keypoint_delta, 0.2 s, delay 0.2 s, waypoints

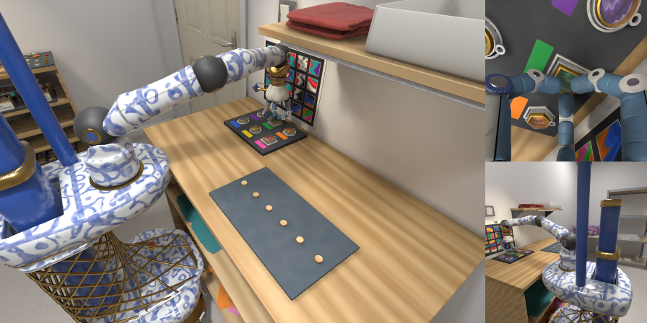R 124 521 926, 0 100 0, 85 0 53, 13, tips 0 -14 132, 13 7 132, -12 7 132. Base. Camera 556, -1 63 78, 100 2 0

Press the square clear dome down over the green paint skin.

R499512501497500496504500501t500500500i500500500m500500500 B500500500
